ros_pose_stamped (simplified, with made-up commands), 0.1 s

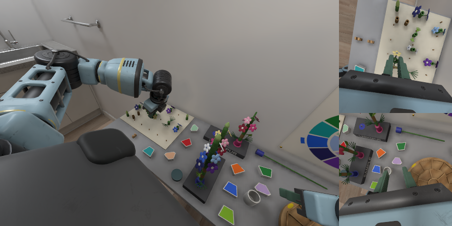R 474 -100 148, 41 28 -87, 56 -83 0, 38. L 446 441 97, -4 35 -93, 99 12 0, 13. Base. Head 44 42. Camera 177 59 523, 53 52 -67, 70 -71 0
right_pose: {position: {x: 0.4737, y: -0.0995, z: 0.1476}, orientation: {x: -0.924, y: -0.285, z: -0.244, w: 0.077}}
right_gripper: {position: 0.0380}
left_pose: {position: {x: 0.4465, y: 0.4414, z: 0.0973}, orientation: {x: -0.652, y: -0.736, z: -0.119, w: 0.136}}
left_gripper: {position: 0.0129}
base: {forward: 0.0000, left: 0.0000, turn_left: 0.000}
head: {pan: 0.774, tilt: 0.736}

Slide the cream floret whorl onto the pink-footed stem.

right_pose: {position: {x: 0.4737, y: -0.0997, z: 0.1472}, orientation: {x: -0.924, y: -0.285, z: -0.244, w: 0.077}}
left_pose: {position: {x: 0.4667, y: 0.3956, z: 0.1180}, orientation: {x: -0.690, y: -0.701, z: -0.126, w: 0.130}}
left_gripper: {position: 0.0000}
base: {forward: -0.0001, left: 0.0001, turn_left: 0.000}
